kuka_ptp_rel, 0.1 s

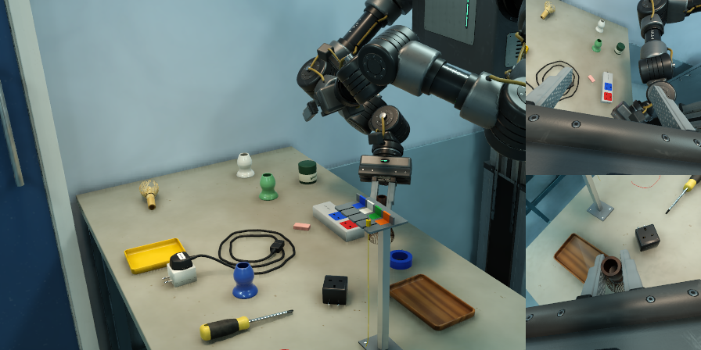R joints 48 4 -99 103 -13 -57 -108, 379 175 972, 40 62 -67, 84 -54 0, 21. L joints 57 48 -47 114 -63 20 -107, 464 128 1207, -6 -86 -50, -98 -5 20, 110. Torso joints 922. Camera 928 1323 1611, -23 -89 -40, -96 27 -6

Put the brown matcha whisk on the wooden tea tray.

R: PTP_REL {A1 -0.15, A2 -3.05, A3 -0.76, A4 -4.16, A5 -0.04, A6 3.09, A7 -1.76}
R: GRIP(17.8)
